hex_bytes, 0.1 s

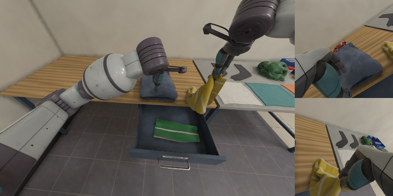R 330 252 417, 0 100 0, 70 0 72, 0, tips 19 48 154, 30 61 154, 6 64 154. L 50 326 431, 1 99 14, -10 14 -99, 50, tips 21 -22 153, 30 -93 155, 6 -93 155. Base. Head 5 45. Camera 1328, 0 71 71, 100 0 0

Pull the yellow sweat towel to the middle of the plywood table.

800800800800800800FFF800800800800800800800800800800800800800800800940800800800800800800800800800800800800800800
